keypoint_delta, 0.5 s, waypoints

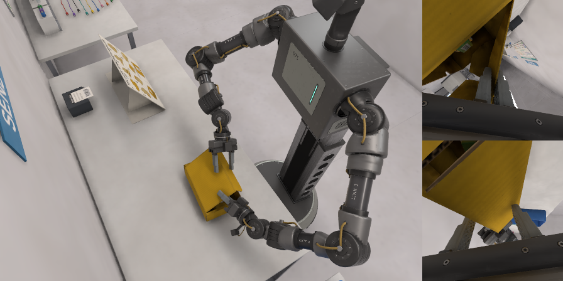R 52 1126 594, 5 66 -75, 87 33 35, 62. L 42 1150 489, -63 22 74, -55 -81 -22, 7. Base. Camera 1289, 0 84 54, 100 0 0

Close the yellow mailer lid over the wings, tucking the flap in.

R493532497501501502493500498 L512521505500489502488481497 B500500500
